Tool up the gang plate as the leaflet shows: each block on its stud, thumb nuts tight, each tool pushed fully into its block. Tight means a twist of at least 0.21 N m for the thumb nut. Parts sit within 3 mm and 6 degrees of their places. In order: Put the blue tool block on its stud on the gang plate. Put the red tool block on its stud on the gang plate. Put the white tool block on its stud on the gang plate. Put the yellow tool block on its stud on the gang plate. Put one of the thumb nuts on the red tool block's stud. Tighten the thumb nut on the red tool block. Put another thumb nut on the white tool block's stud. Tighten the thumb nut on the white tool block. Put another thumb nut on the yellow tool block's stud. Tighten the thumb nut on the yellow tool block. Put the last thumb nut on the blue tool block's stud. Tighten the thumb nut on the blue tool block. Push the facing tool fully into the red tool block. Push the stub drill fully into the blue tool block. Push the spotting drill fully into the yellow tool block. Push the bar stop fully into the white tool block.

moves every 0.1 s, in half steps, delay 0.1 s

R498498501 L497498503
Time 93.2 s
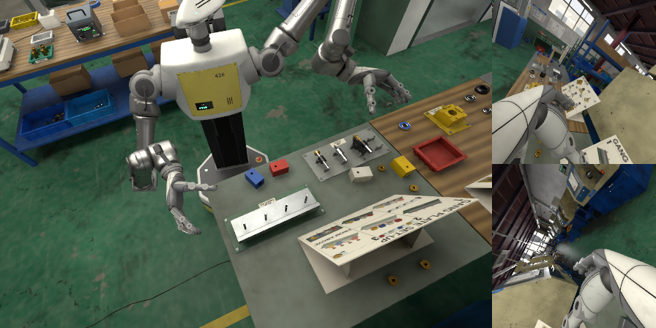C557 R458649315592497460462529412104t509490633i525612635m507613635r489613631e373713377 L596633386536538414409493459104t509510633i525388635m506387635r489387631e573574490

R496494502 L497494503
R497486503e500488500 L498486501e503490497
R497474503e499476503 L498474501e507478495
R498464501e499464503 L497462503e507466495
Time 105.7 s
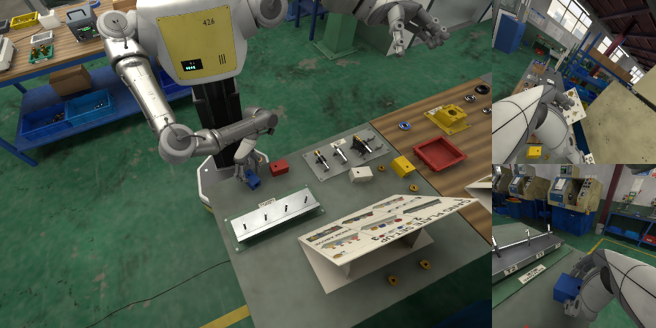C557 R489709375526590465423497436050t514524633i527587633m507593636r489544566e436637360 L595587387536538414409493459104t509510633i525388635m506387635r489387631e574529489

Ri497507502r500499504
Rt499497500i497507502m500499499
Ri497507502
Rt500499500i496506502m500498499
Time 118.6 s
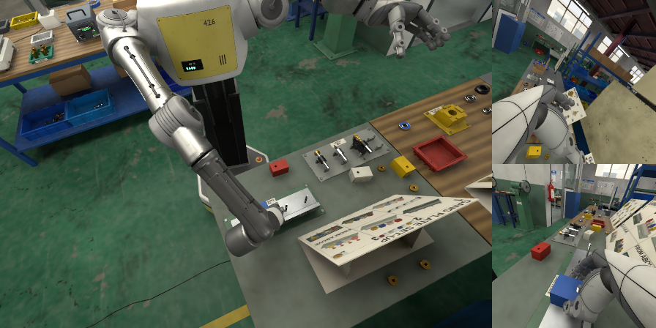C557 R499699329482590540592502538038t514524634i526578635m507578635r489547560e447606354 L596587386536538415409493459104t509510633i525388635m506387635r489387631e573528490

Rt504534489
Rt504534489
Rt504534488
Rt504534488
Rt504534488
Rt504532490m499484495
R497498503t502516497i499492499m499492498
R497500503t500499500i500500501m500499500
Ri500501500m500501500
hold
Rt500501500i500501500m500501500
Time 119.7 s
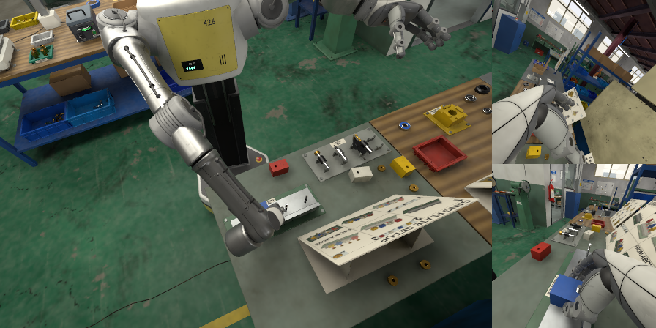C557 R499700329482590540592502538042t514521634i526579636m507579636r489547560e447606354 L596587386536538415409493459104t509510633i525388635m506387635r489387631e573528490

Rt500499500i500502500m500502500
Rt499495500i500505500m500505500r500499501
R497498503t499494500i500506500m500506500r500498505
Rt499496500i499503500m500503500r501497507
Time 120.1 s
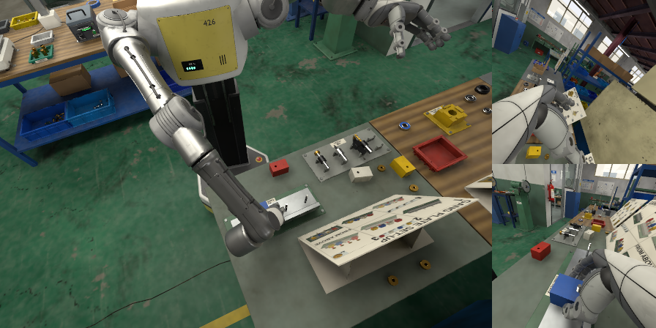C557 R499700329482590540592502538048t513518634i526583636m507583636r489546561e447606354 L596587386536538415409493459104t509510633i525388635m506387635r489387631e573528490

Rt500499500r501497507
Rt500501500m500499500r500499506
Rr500500504
Rt500501500
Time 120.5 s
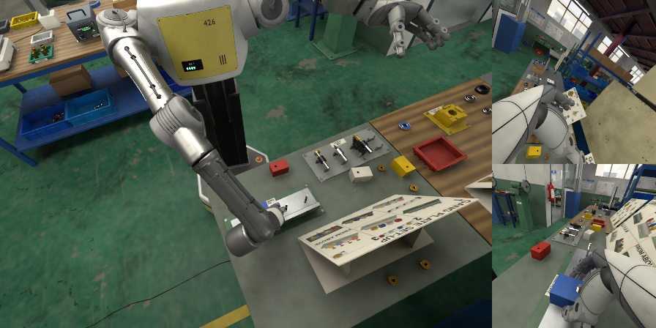C557 R499700329482590540592502538052t513516634i525585636m507585636r489543569e447607355 L596587386536538415409493459104t509510633i525388635m506387635r489387631e573528490

R495496504t500501500r500500501
hold
hold
R497496503
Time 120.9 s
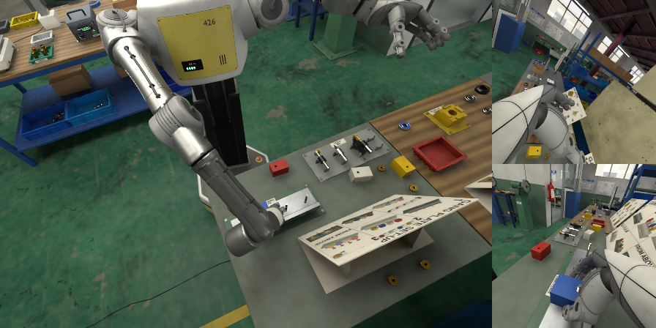C557 R499700329482590540592502538051t513517634i525585636m507584636r489543571e447606354 L596587386536538415409493459104t509510633i525388635m506387635r489387631e573528490

R497490503
R497482503
R497470503
R499460507500504500500t500498500i500501500m500502500
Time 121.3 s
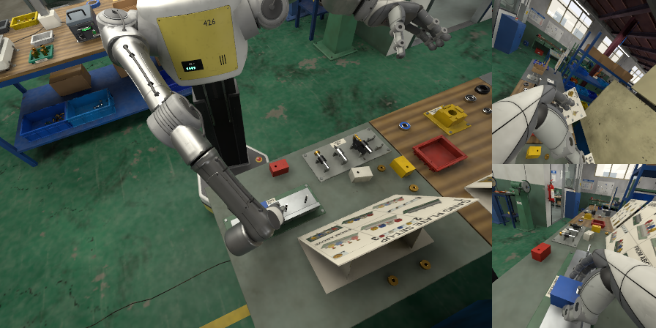C557 R499697329482590540592502538051t513517634i525585636m507584636r489543571e447602353 L596587386536538415409493459104t509510633i525388635m506387635r489387631e573528490

R500456515497512499500t499497500i500503500m500503500
R502460527495520498500
R505472543490534497500
R509484559488546498500
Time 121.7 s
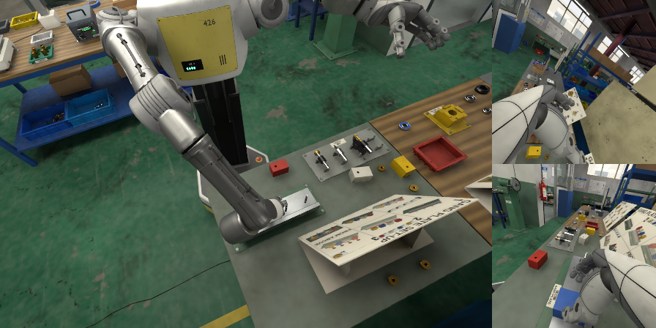C557 R500690333487591539596502528056t513515634i525587636m507587636r489543571e445588351 L596587386536538415409493459104t509510633i525388635m506387635r489387631e573528490

R511494569487554499500
R513502575484558498500
R511506575483560500500
R511508575482560503500
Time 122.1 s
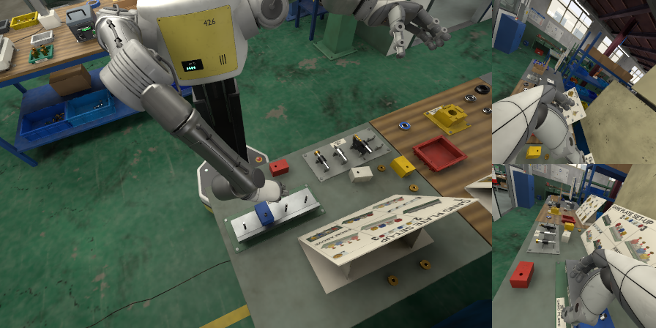C557 R504690347502595531599502487057t513514634i525587636m507587636r489543571e441569351 L596587386535538414409493459104t509510633i525388635m506387635r489387631e573528490

R512510577483560507500e420562453
R512510577486560508500e436598459
R515508574486560508500e488592486
R521506573485562511500
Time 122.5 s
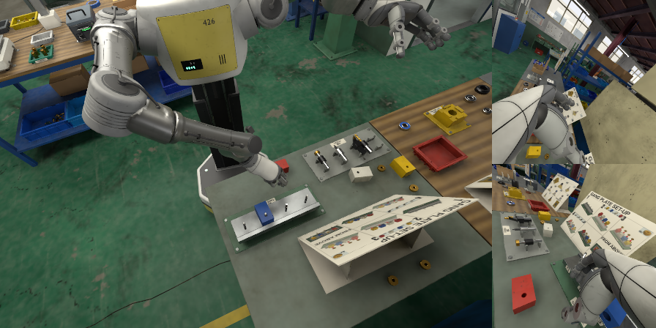C557 R507692363507598518583504445057t513514634i525587636m507587636r489543571e426578343 L595587386535538414409493459104t509510633i525388635m506387635r489387631e574528489

R523508577485562511500
R523508577486560512500
R519510568487554512500
R516508554489544509500e577550551
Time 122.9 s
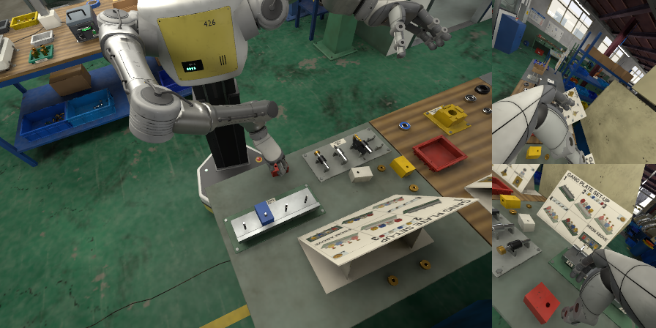C557 R512693378504600506551504414057t513514634i525587636m507587636r489543571e440592348 L596587386536538415409493459104t509510633i525388635m506387635r489387631e573529490

R511506539490532506500e547554537
R506504526493520505500e528544525
R502504514496510502500e514526514
hold
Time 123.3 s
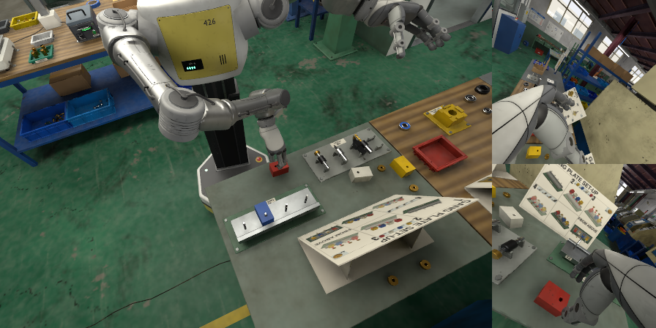C557 R513695385499600500532501405057t513514634i525587636m507587636r489543571e451602356 L596587386536538415409493459104t509510633i525388635m506387635r489387631e574528489

hold
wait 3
R498498501
R500498500
hold
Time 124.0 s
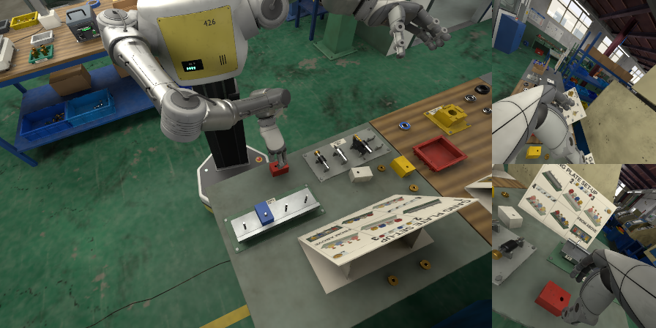C557 R514695385500600500532500405057t513514634i525587636m507587636r489543571e451602357 L596587386536538415409493459104t509510633i525388635m506387635r489387631e573528489

hold
R498500501
hold
hold
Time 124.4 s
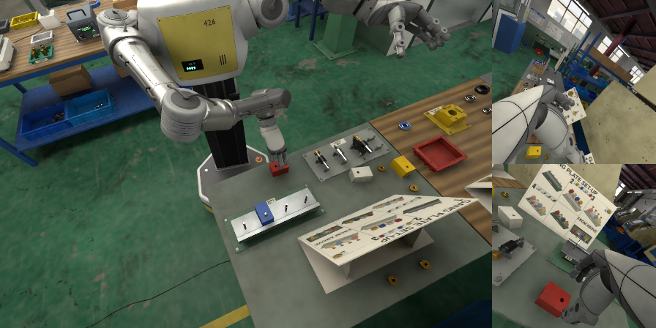C557 R514695385500600500532500405057t513514634i525587636m507587636r489543571e452603357 L596587386536538415409493459104t509510633i525388635m506387635r489387631e573528489

R501510502e494526500
R503526503e486554502
R506546504e481576506
R506558504t500502500i500498500m500498500e477590512
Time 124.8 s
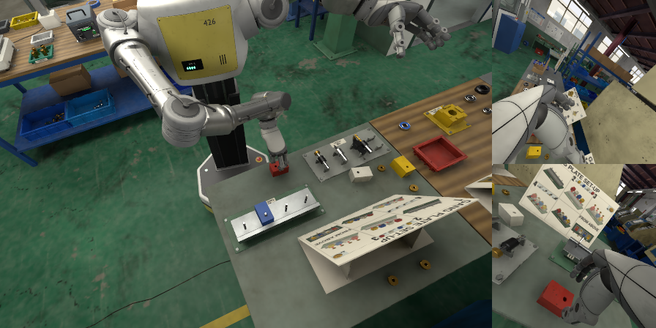C557 R515701385499600500532500405057t513514634i525587636m507587636r489543571e449612357 L596587386536538415409493459104t509510633i525388635m506387635r489387631e574528489

R503556503499502498500t500505500e476586514
R499546503t500501500i500499500e477570514
R499530503499500498500e482548509
R497516503e488532507
